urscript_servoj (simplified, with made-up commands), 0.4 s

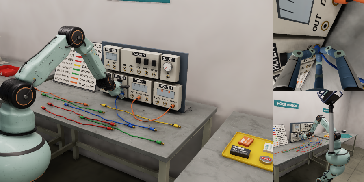R joints 9 41 100 -31 -28 -146, 682 -53 66, 81 11 -57, -58 18 -79, 7, tips 0 -9 145, 11 8 146, -10 8 147. Torso joints 256. Base. Camera -787 -1092 748, 79 50 -35, 53 -85 1
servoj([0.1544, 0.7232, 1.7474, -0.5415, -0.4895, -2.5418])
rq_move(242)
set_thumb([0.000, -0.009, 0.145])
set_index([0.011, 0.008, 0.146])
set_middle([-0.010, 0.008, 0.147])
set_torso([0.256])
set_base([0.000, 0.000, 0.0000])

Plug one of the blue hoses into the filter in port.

servoj([0.1496, 0.7390, 1.7142, -0.5419, -0.4795, -2.5363])
rq_move(255)
set_thumb([0.000, -0.008, 0.144])
set_index([0.003, 0.002, 0.142])
set_middle([-0.004, 0.002, 0.143])
